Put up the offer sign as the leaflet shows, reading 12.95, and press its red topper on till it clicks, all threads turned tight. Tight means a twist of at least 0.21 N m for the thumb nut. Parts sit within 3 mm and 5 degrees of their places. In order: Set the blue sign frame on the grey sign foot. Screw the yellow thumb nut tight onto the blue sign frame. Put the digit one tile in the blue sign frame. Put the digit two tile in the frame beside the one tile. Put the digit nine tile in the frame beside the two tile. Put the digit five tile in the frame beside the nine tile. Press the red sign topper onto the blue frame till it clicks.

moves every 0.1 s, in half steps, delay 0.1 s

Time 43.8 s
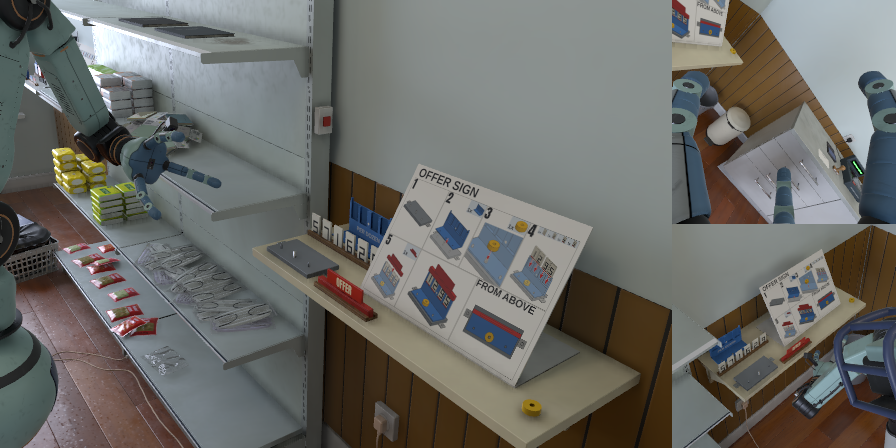C523 R435595528579510439446464424142t500418647i571541647m429541647e373518516

hold
B501499500
B503496500
B506492500
B510488500
B513484500
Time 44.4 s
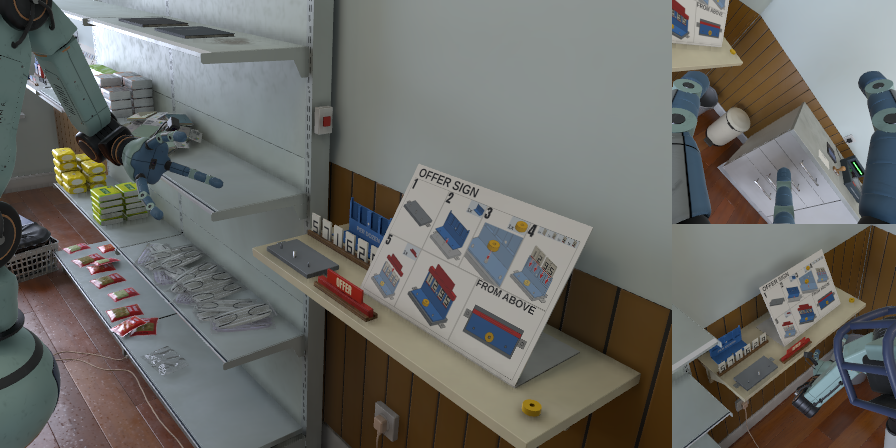C523 R437595527579510439446464424142t500418647i571541647m429541647e377518515

B515481500
B518477500
B521474500
B523472501
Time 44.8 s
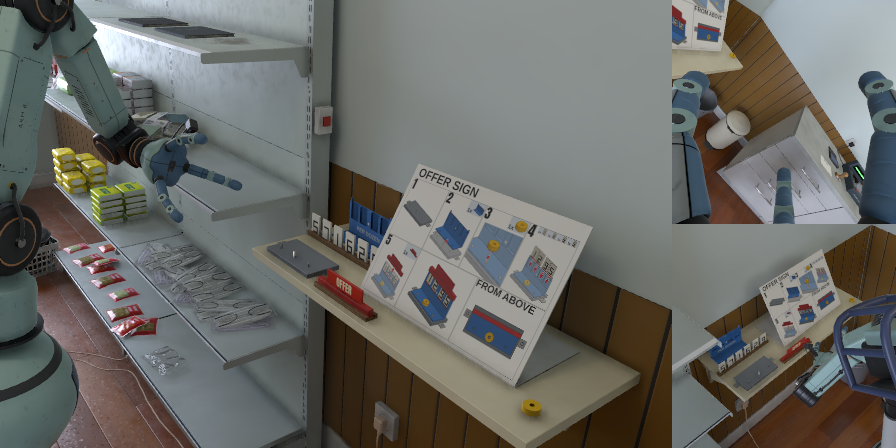C523 R448595524579510439446464424142t500418647i571541647m429541647e389518512

B524469501
B526467500
B528465500
B530463500
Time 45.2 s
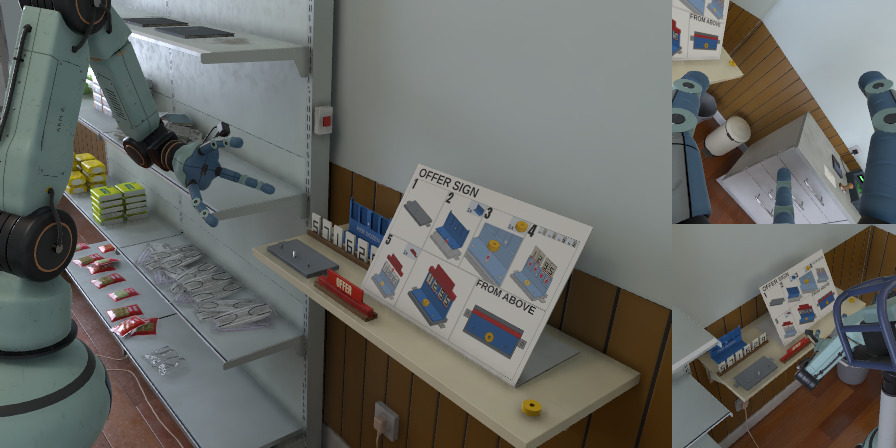C523 R465595520579510439446464424142t500418647i571541647m429541647e406518507

B530463500
B530463500
B530462501
B530461501
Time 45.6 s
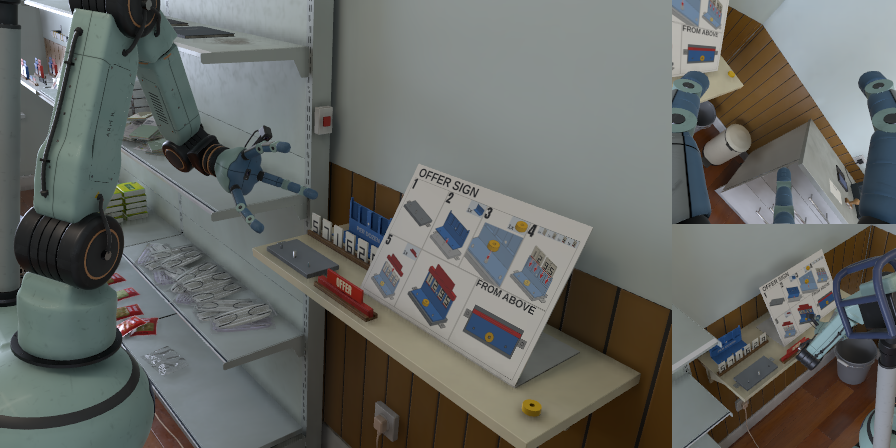C523 R486595515579510439446464424142t500418647i571541647m429541647e427518502

B530462500
B530464500
B528465500
B527466500
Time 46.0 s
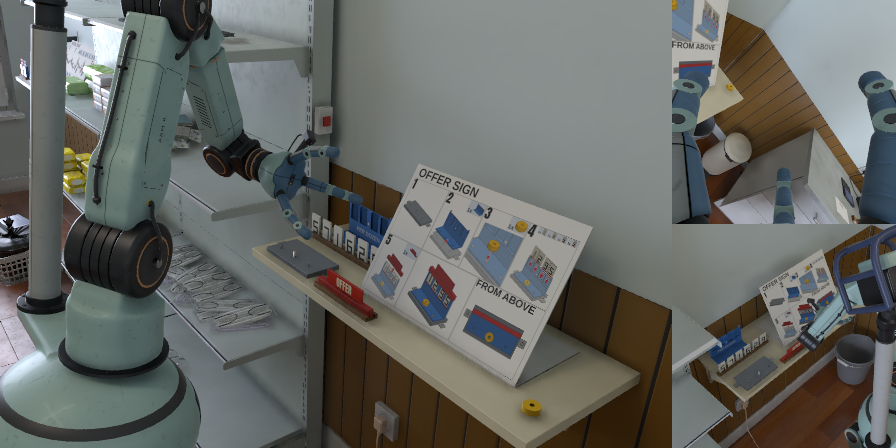C523 R506595510579510440446464424142t500418647i571541647m429541647e447518497

B525469500
B523472500
B521474500
B518477501
